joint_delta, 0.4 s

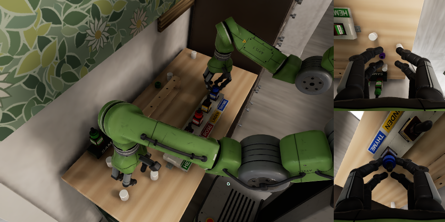R joints -2 -22 34 94 128 137 90, 393 -183 88, -1 0 -100, 75 66 0, 23, tips 19 -20 147, 18 20 147, -18 10 144, -18 -11 144. L joints 21 -22 59 72 127 139 16, 425 328 139, 0 0 -100, -1 100 0, 28, tips 18 22 147, 18 -22 147, -18 -22 147, -18 22 147. Torso joints 831. Base. Camera 208 511 763, 32 -53 -78, -84 -54 2

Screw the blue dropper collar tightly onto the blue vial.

R508515422579481527988485t500507498i500491498m500501500r500499500 L500500500500500500500499t500500500i500500500m500500500r500500500 B500500500
